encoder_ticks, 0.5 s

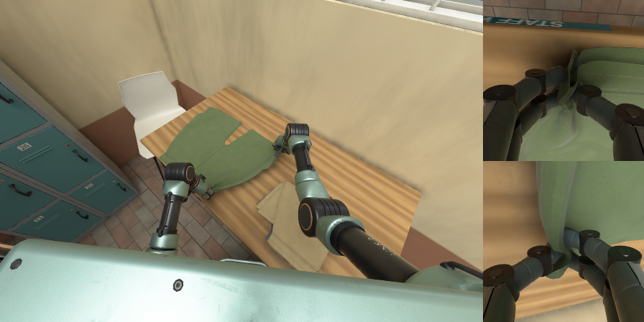R joints 34 -10 56 -5 -67 -56, 679 -127 53, 39 9 -92, 43 86 26, 0, tips 0 -8 146, 12 5 147, -12 4 147. L joints -6 -2 110 9 -94 -125, 422 188 34, 17 -18 -97, 59 80 -5, 0, tips 0 9 145, 12 -6 147, -12 -5 147. Torso joints 791. Base. Camera 125 8 740, 56 6 -83, 10 -99 0
2437,1935,2686,1989,1280,1410,0,0,-8,146,12,5,147,-12,4,147,1978,2028,3295,2149,984,624,0,0,9,145,12,-6,147,-12,-5,147,791,0,0,2048

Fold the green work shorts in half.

2374,1948,2882,2130,1267,1387,0,0,16,132,12,-16,137,-12,-15,136,1993,2153,3320,2377,979,692,0,0,-2,140,12,4,143,-12,5,143,791,0,0,2048
